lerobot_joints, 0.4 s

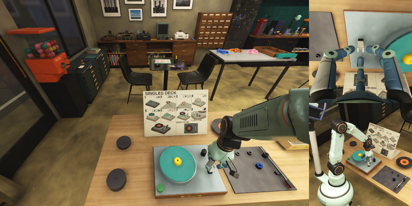R joints 13 3 132 4 36 -77, 319 -78 118, 2 0 -100, 49 87 1, 29, tips 0 -25 147, 20 12 147, -17 10 146. Torso joints 268. Base. Camera 60 205 681, 79 -5 -61, -6 -100 0
{"j1.pos": 13.5, "j2.pos": 3.4, "j3.pos": 131.7, "j4.pos": 3.5, "j5.pos": 35.7, "j6.pos": -77.1, "grip.pos": 21, "thumb_x.pos": 0.0, "thumb_y.pos": -24.6, "thumb_z.pos": 147.1, "index_x.pos": 20.5, "index_y.pos": 12.4, "index_z.pos": 147.0, "middle_x.pos": -16.7, "middle_y.pos": 10.0, "middle_z.pos": 145.7, "t1.pos": 268.3, "forward.pos": 0.0, "left.pos": 0.0, "turn_left.pos": 0.0}

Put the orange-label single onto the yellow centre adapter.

{"j1.pos": 16.6, "j2.pos": 3.1, "j3.pos": 121.7, "j4.pos": 3.3, "j5.pos": 46.3, "j6.pos": -74.4, "grip.pos": 63, "thumb_x.pos": 0.0, "thumb_y.pos": -57.1, "thumb_z.pos": 146.8, "index_x.pos": 50.2, "index_y.pos": 28.6, "index_z.pos": 146.7, "middle_x.pos": -49.8, "middle_y.pos": 28.6, "middle_z.pos": 146.5, "t1.pos": 268.3, "forward.pos": 0.0, "left.pos": 0.1, "turn_left.pos": 0.0}
